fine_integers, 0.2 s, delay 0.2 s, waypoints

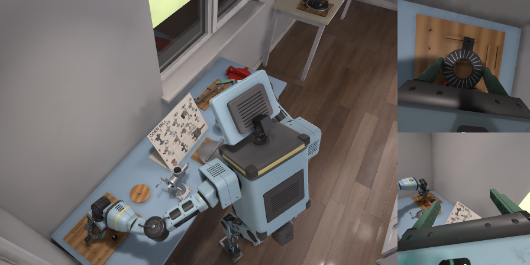R 391 22 553, 46 89 -7, 82 -39 41, 110. L 304 842 88, -3 43 -90, 95 30 11, 86. Base. Camera -404 634 1561, 52 -32 -80, -54 -84 -1
39068,2175,55276,-14617,-13921,-17770,11000,30383,84220,8786,-16412,-22922,-4970,8553,0,0,0

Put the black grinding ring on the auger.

39048,2129,55297,-14614,-13918,-17782,11000,30865,81849,9608,-17633,-23416,-5504,7555,-78,9,6
